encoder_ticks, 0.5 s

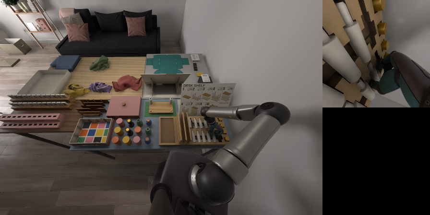R joints 26 77 38 97 95 -87 -67, 400 -105 36, -65 -18 -74, 38 -92 -11, 10, tips 16 29 124, 16 63 125, 6 45 63, -10 43 56, -22 42 51. Torso joints 797. Camera 7 180 868, 49 20 -84, 38 -92 0
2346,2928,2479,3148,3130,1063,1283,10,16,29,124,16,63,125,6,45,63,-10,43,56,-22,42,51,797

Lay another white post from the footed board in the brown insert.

2347,2925,2480,3149,3132,1062,1282,14,16,27,124,16,66,125,6,45,63,-11,43,56,-22,42,51,797
